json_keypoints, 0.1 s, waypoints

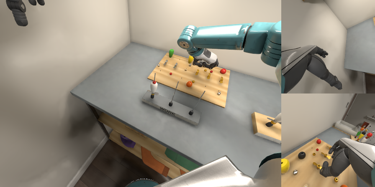R 532 -504 922, 24 -29 -93, -68 -73 5, 20, tips 17 23 106, 17 71 108, 6 44 74. L 500 92 1245, 3 14 -99, -100 6 -2, 96, tips 15 12 123, 21 -106 124, 4 -106 125. Base. Head -19 50. Camera 155 -25 1320, 60 -21 -77, -33 -95 0
{"right": {"points": [503.2, -469.1, 1033.6, 545.3, -489.0, 921.3, 518.5, -518.0, 923.4], "thumb": [17.0, 22.7, 106.2], "index": [16.9, 70.8, 107.8], "middle": [6.2, 43.6, 73.9]}, "left": {"points": [496.5, 75.2, 1363.9, 442.6, 95.1, 1243.7, 558.3, 88.5, 1246.6], "thumb": [15.2, 12.0, 123.1], "index": [21.2, -105.7, 124.2], "middle": [4.1, -106.2, 125.3]}, "base": [0.0, 0.0, 0.000], "head": [-0.333, 0.880]}

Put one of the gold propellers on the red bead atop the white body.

{"right": {"points": [500.5, -492.5, 1013.5, 542.3, -513.8, 901.3, 515.0, -542.3, 903.5], "thumb": [17.1, 22.0, 106.9], "index": [17.3, 71.3, 107.8], "middle": [6.2, 43.9, 72.3]}, "left": {"points": [496.0, 75.7, 1364.5, 441.7, 95.0, 1244.3, 557.5, 88.5, 1246.9]}, "base": [-0.5, 0.2, 0.000], "head": [-0.330, 0.880]}
